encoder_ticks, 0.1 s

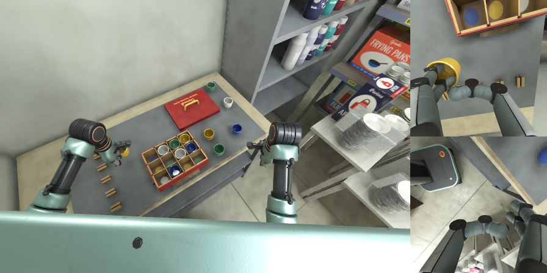R joints -2 -7 118 -7 -112 6, 402 -213 999, 6 0 -100, 98 -17 6, 19, tips 0 26 99, 12 65 146, -12 59 147. L joints -6 34 113 35 -102 32, 382 365 984, 0 0 -100, -95 -33 0, 16, tips 0 -27 100, 12 -69 147, -12 -51 146. Torso joints 892. Base. Camera 121 4 1639, 52 2 -85, 4 -100 0
2025,1972,3392,1968,771,2119,19,0,26,99,12,65,146,-12,59,147,1975,2436,3334,2441,883,2411,16,0,-27,100,12,-69,147,-12,-51,146,892,0,0,2048

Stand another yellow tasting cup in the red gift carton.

2024,1973,3392,1969,772,2119,19,0,25,99,12,65,146,-12,60,146,1957,2291,3404,2305,809,2354,17,0,-27,100,12,-77,144,-12,-44,147,892,0,0,2048
